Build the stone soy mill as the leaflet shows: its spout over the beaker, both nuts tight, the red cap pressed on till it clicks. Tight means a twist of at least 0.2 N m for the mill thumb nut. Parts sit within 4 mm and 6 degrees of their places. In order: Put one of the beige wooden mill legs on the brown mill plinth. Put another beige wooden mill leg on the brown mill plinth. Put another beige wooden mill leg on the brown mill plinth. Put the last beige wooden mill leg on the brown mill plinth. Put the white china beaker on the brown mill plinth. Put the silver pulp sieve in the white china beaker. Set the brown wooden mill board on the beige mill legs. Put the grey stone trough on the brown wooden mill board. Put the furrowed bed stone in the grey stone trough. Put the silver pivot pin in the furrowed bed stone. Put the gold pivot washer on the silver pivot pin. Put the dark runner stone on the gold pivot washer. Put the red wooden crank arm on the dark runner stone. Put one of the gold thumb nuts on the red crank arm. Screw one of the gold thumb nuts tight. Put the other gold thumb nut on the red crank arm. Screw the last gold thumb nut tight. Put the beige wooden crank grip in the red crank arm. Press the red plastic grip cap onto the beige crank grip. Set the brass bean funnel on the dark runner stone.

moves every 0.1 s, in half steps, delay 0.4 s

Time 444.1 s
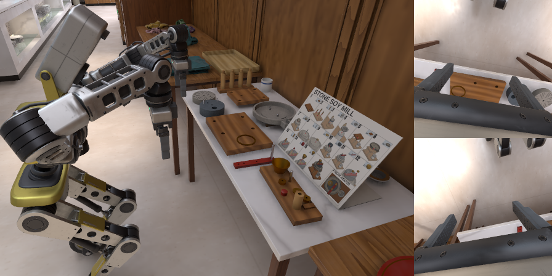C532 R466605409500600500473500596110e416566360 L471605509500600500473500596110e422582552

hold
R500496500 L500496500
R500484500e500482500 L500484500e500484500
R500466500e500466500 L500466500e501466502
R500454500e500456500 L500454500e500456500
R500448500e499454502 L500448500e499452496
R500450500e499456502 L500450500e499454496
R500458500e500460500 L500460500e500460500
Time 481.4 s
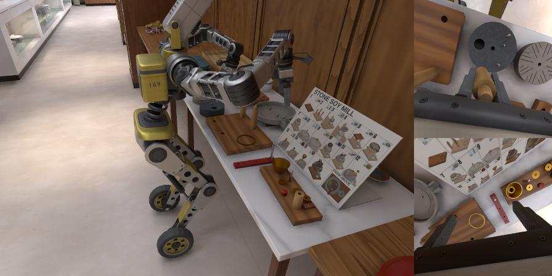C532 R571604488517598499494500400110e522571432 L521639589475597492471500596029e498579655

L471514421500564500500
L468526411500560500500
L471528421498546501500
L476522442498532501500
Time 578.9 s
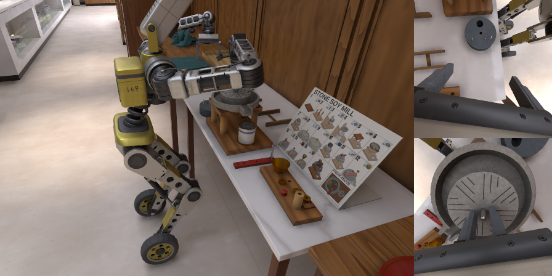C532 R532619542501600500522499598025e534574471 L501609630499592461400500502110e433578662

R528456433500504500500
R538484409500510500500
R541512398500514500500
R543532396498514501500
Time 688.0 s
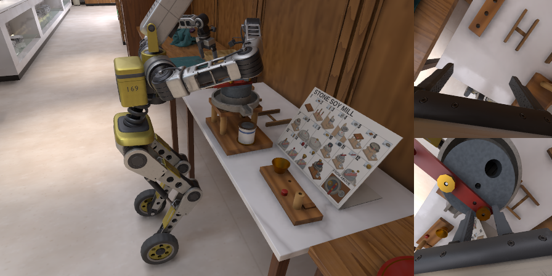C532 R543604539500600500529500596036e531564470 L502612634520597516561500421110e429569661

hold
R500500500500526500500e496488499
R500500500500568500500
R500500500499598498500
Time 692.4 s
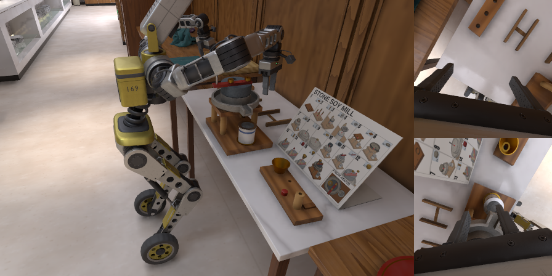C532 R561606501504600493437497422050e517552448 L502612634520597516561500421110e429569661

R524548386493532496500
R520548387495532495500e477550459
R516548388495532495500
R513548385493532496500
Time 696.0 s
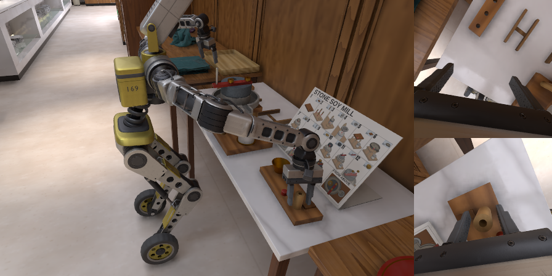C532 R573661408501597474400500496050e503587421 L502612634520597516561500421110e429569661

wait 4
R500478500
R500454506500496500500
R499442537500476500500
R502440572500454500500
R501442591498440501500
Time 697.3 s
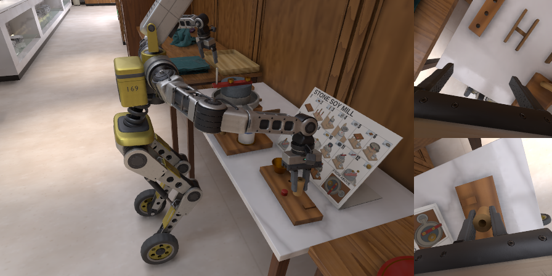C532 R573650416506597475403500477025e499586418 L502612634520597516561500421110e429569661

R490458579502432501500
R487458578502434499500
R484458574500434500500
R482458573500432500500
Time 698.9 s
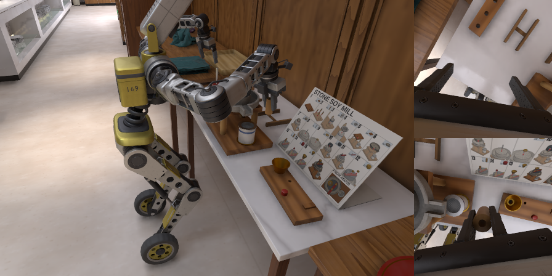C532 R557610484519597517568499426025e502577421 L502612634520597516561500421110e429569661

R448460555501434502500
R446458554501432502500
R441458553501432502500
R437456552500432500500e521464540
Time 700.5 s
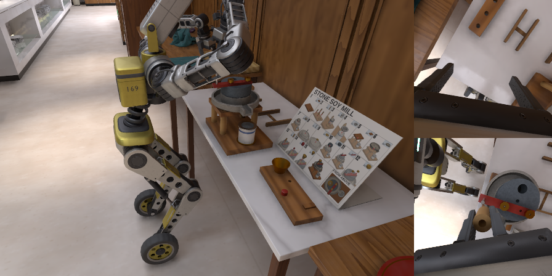C532 R511580526481597517569500573025e518553450 L502612634520597516561500421110e429569661

R482508519496500493500
R490514511497500497500
R497520503
R498522501
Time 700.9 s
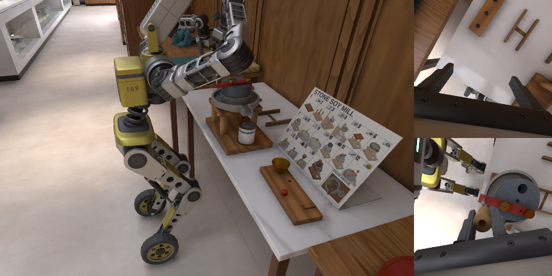C532 R511580527481597517569500572025e518552451 L502612634520597516561500421110e429569661

R500522500
R502524499
hold
R502524499
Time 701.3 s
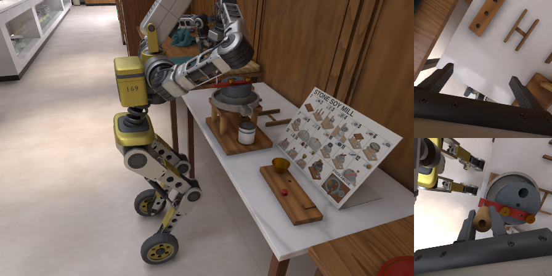C532 R508582530486598514569499572025e519551453 L502612634520597516561500421110e429569661

hold
R502524499498498499500
R502522499
R504512499
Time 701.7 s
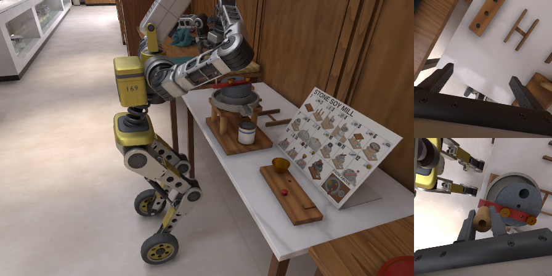C532 R508584530486598516569499572025e519552453 L502612634520597516561500421110e429569661

R504500499
R505486497498500501500
R508476492501500502500e492492494
R513480486503500505500
R516488483503500505500
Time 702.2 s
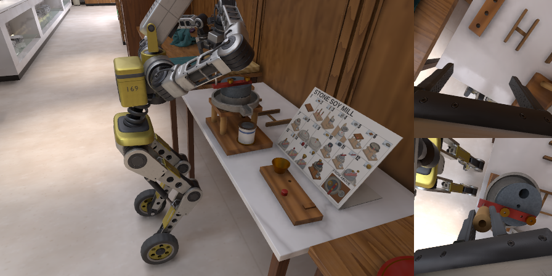C532 R508584530486598515569499573025e519552453 L502612634520597516561500421110e429569661

R513494488501500504500
hold
hold
hold
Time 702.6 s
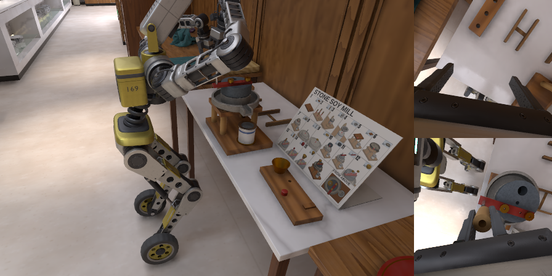C532 R510580528483597516569500573025e518551452 L502612634520597516561500421110e429569661

R488502509
R478504520
R480510518
R488516509502500499500
R495520503
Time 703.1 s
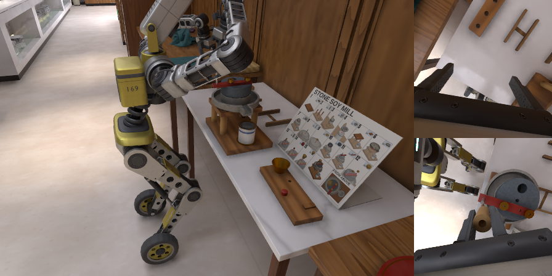C532 R511579527482597516569501573025e518552451 L502612634520597516561500421110e429569661

R498522501
R500524500
R500522500
R500512500
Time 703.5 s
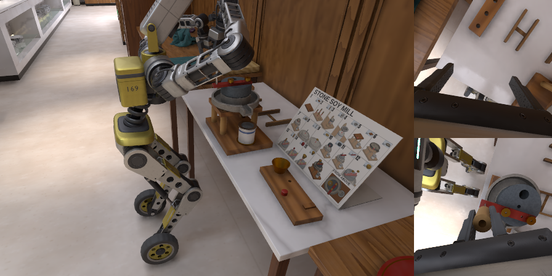C532 R507582530483597516569500573025e519551453 L502612634520597516561500421110e429569661

hold
hold
R500516500
R502530499
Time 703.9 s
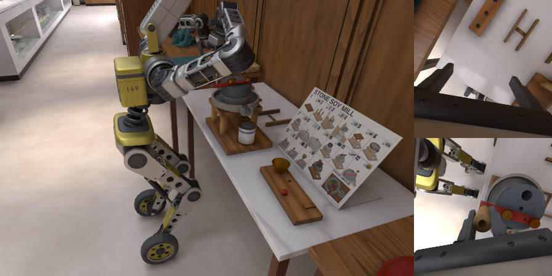C532 R507586530483597517569500573025e520553452 L502612634520597516561500421110e429569661

R501538498e502510491
R501542498e502512491
R501538498e504516493
R501532498e503512495
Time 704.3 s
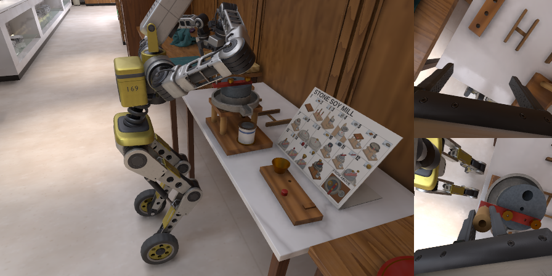C532 R507588530483597517569500573025e520554452 L502612634520597516561500421110e429569661

R502526499
R500520500
hold
R500502500
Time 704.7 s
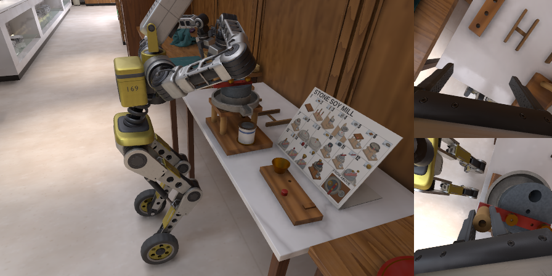C532 R508597530483597517569500573025e521557450 L502612634520597516561500421110e429569661

hold
hold
R500500500500500500516
hold
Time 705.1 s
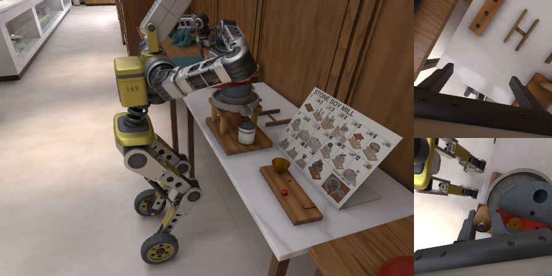C532 R508601530483597517569500573025e521559449 L502612634520597516561500421110e429569661

hold
hold
R500484500
R500456500
R507430496
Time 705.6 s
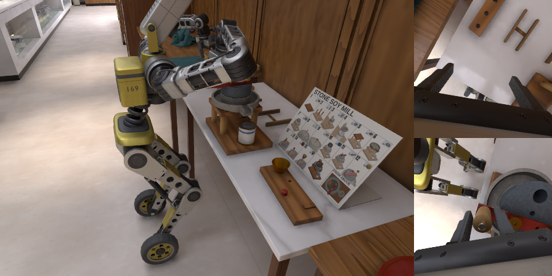C532 R508601530483597517569500573041e521559449 L502612634520597516561500421110e429569661

R522414488500500500503
R547436473500510500500e486488487
R577488453500528500496e484514461
R591532439500542500500e483538444
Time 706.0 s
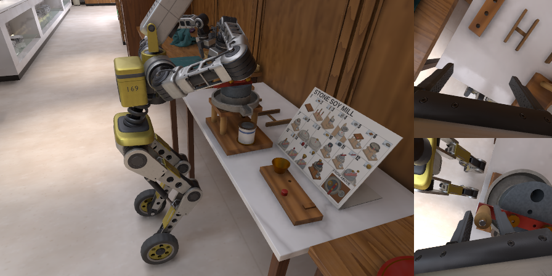C532 R508597530483597517569500573041e521557450 L502612634520597516561500421110e429569661

R590554435500546500500e482548441
R582562435500548500500
R579566432500548500500
R576568426499550498500
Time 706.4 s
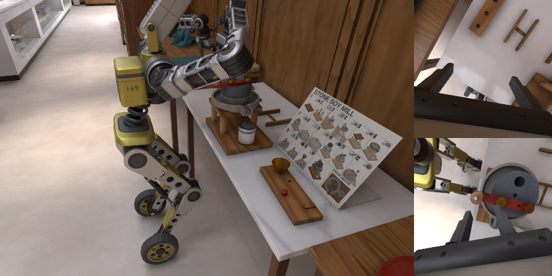C532 R518585524484597519576500565040e518556446 L502612634520597516561500421110e429569661

R573568423499550498500
R565568419500550500500
R561568416500550500500
R555566411499550498500
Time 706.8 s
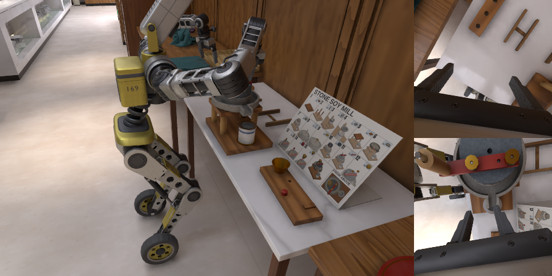C532 R534596511490597523592500539040e513567434 L502612634520597516561500421110e429569661

R550566408499550498500
R543566406499550498500
R536566402500550500500
R531566399500548500500
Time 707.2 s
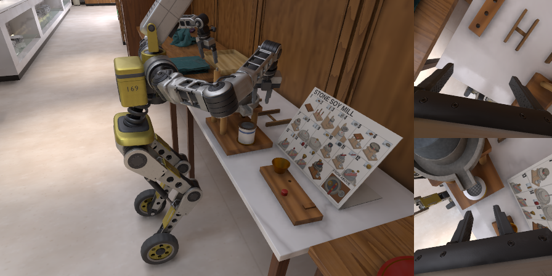C532 R551612491500597525600500497040e506578424 L502612634520597516561500421110e429569661

R525564398499548498500
R519564398499546498500
R514562395500542500500
R509562392500538500500
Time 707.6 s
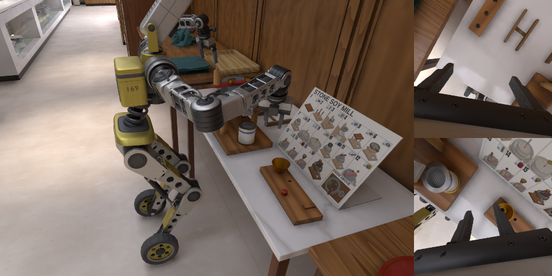C532 R561627470510597523591500459040e497585417 L502612634520597516561500421110e429569661

R503560394499534498500e469516492
R500552407500528500500e476514496
R500538428500520500500e487508499
R499524457499510498500e493504498
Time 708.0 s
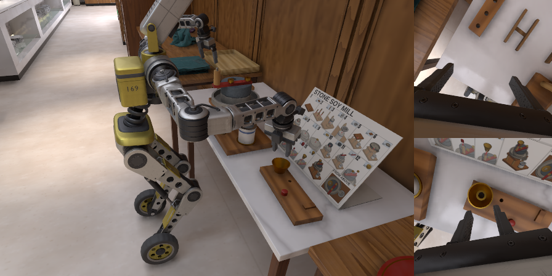C532 R565640450517597519575500433040e488590413 L502612634520597516561500421110e429569661

R499510482498504499500
R499502496498502501500
hold
hold
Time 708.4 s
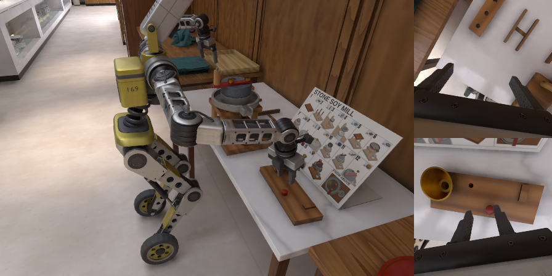C532 R566653427521597515556501417040e483592412 L502611634520597516561500421110e429569661

R501520502
R501538504
R501542502
R500538500
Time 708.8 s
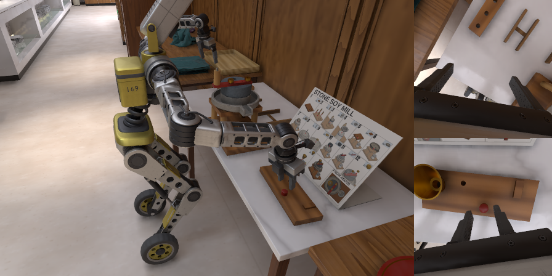C532 R566654424522597514554500416040e482592411 L502612634520597516561500421110e429569661

R500532500
R500522500
R500510500
hold
